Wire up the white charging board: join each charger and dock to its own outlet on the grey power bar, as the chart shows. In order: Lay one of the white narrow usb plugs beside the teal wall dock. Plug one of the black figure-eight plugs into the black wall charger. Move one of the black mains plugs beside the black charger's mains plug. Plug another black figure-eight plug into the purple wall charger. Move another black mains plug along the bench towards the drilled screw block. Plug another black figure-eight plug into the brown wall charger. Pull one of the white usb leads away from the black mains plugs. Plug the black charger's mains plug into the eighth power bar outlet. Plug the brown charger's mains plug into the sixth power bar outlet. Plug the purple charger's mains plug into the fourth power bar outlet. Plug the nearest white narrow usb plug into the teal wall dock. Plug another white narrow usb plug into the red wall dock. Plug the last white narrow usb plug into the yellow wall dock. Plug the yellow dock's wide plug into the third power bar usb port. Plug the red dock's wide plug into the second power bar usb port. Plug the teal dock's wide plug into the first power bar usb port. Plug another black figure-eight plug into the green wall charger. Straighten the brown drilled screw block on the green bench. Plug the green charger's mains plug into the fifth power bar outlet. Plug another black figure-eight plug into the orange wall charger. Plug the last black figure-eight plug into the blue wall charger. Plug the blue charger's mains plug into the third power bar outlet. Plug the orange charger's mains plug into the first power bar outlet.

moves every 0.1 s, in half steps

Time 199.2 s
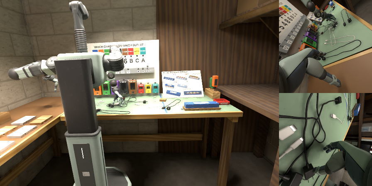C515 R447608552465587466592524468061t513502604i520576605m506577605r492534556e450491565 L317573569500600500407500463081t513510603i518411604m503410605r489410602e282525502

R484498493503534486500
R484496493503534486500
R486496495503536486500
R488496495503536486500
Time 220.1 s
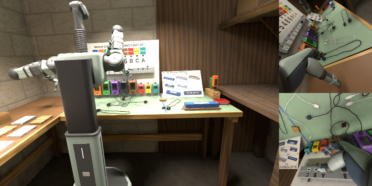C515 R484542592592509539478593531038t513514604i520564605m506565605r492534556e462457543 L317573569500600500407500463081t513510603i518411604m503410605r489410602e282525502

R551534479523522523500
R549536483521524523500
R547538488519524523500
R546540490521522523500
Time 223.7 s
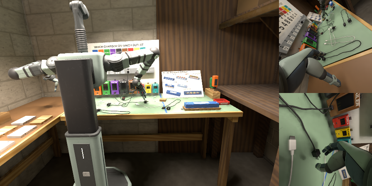C515 R510601569541591493512502599038t513514604i520564605m506565605r492534556e529501525 L318573569500600500407500463081t513510603i518411604m503410605r489410602e282525502

R499516520496508470500
R499516518496508470500
R503514514496510468500
R505514512496510468500e385552598
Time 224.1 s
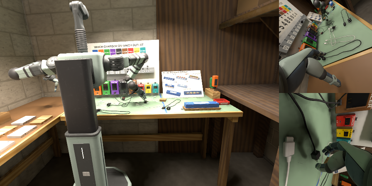C515 R511604573557581488518501598038t513514604i520564605m506565605r492534556e510509552 L317573569500600500407500463081t513510603i518411604m503410605r489410602e282525502

R505516514496510470500e374534585
R505526510497506480500e399524557
R502536504e433524529
R504534498e465520514
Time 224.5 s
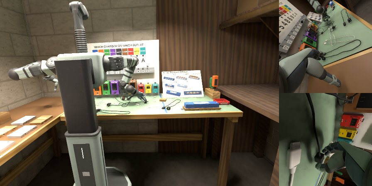C515 R511610575568572484522501598038t513514604i520564605m506565605r492534556e490515565 L317573569500600500407500463081t513510603i518411604m503410605r489410602e282526502

R504520498e480510507
R504508496e488504503
hold
hold
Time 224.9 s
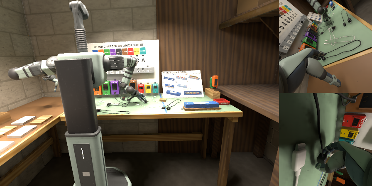C515 R511612575568572485522500598038t513514604i520565605m506565605r492534556e487517566 L317573569500600500407500463081t513510603i518411604m503410605r489410602e282525502

R502502498
Rt500502500m500498500
Rt500505500i500496500m500495500
Rt500508500i500492500m500492500
Rt500510500i501489500m500493500
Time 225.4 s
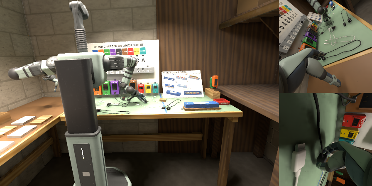C515 R511612575568572485522500598028t513519604i519561605m506559605r492534556e487517566 L317573569500600500407500463081t513510603i518411604m503410605r489410602e282525502

Rt500504500
Rt500503500i501496500m500495500
Rt500506498i500497499m500496499
Rt502524492i499489497m499489496r500500498
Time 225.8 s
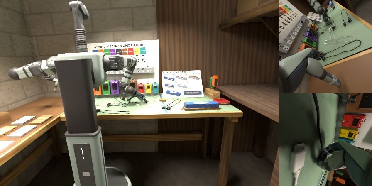C515 R511612575568572485522500598022t513522604i520557605m506556606r492534556e487517566 L317573569500600500407500463081t513510603i518411604m503410605r489410602e282525502

Rt504537481i498482493m499483491
Rt505538479i498480492m499481490r500500497
R502498496t504537480i498479492m499480490
R502478498t504535482r500500498e494474504
